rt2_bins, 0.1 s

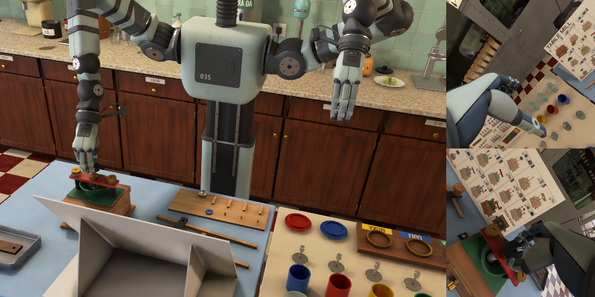R 465 -251 183, -1 0 -100, 98 22 -1, 29, tips 10 18 104, 20 60 105, 5 59 105, -8 36 47. L 438 342 445, 0 0 -100, -100 0 0, 81, tips 13 10 103, 18 -89 104, 3 -89 105, -11 -90 102. Base. Camera 1241 282 776, -84 -19 -51, -25 97 6

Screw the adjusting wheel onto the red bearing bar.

0 128 128 128 128 128 97 211 128 128 128 128 128 128 128 128 128 128 128 128 128 128 128 128 128 128 0 128 128 128 128 128 128 128 128 128 128 128 128 128 128 128
